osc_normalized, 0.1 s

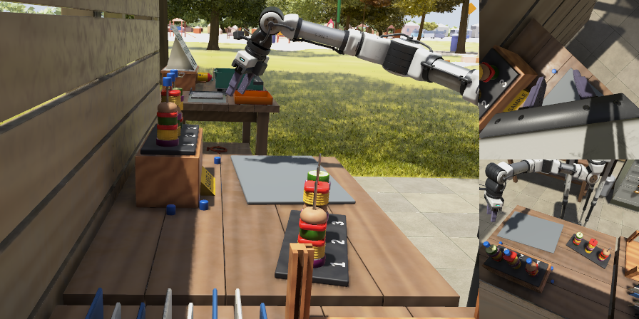R 708 -588 219, 29 -37 -88, -78 -62 1, 53. Base. Camera 1205 777 403, -34 -90 -26, -94 34 3

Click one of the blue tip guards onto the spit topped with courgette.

[0.000, 0.000, 0.000, 0.000, 0.000, 0.000, 0.03, 0.107, 0.003, 0.000]
